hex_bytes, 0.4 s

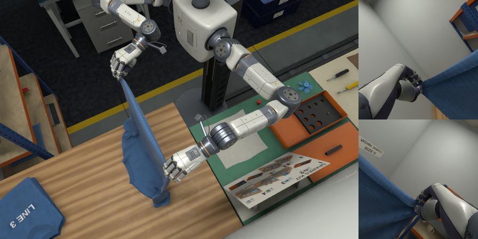R -278 891 616, -42 79 -44, -54 -61 -58, 0, tips 16 47 121, 20 62 126, 3 59 126, -13 53 122, -28 55 109. L -67 890 218, -52 79 -31, 68 61 40, 0, tips 18 -46 121, 22 -60 125, 4 -57 125, -12 -53 122, -28 -55 109. Base. Camera 2201, -4 91 42, 100 4 0

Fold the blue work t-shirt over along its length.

89F56786E8F882A7C4FFF8008008008008008008008008008008008008008008007ECAB086A70E818821FFF800800800800800800800800800800800800800800800800800800
